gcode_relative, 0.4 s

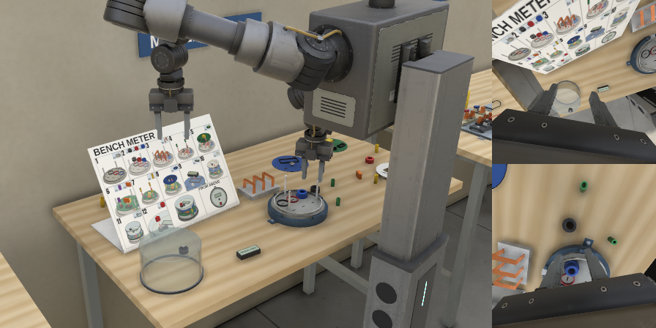R 285 -101 81, 0 0 -100, -94 -35 0, 41. L 431 341 317, 0 0 -100, -71 -71 0, 60. Base. Camera -636 1223 893, 61 -67 -43, -73 -68 1

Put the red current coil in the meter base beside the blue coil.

T1 G91 G1 X1.6 Y-91.0 Z-6.0 A0.0 B0.0 C0.0 S49.1
